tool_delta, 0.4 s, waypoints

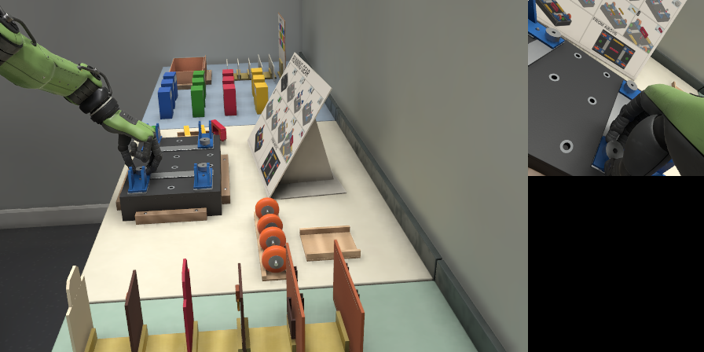R -288 484 1196, -2 100 0, 100 2 2, 17, tips 11 30 124, 23 61 125, 6 62 126, -10 42 57. Base. Camera 566, -1 39 92, 100 3 0

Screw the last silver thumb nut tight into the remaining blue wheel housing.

R500499500498499553484t511535484i498485494m498480490r500501500 B500500500
